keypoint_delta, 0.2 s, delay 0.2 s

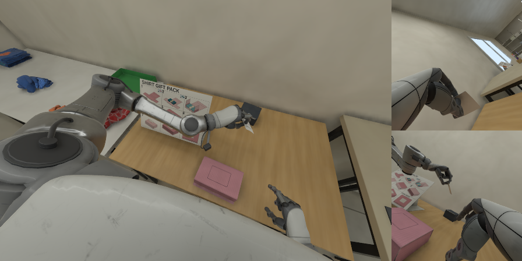R 286 574 61, -13 77 62, 17 -60 78, 52, tips 11 4 134, 16 97 136, 7 47 80, -11 44 72. L 202 429 324, 74 62 24, -61 78 -15, 0, tips 19 -45 122, 20 -56 124, 7 -49 68, -11 -47 60. Base. Head 21 56. Camera 707, 0 83 56, 100 0 0

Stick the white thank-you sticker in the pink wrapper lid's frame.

R500500500500497503499503496t500500500i500500500m500500500r500500500 L459540463503506442505507435t500493497i502510494m500500500r500501500 B500500500
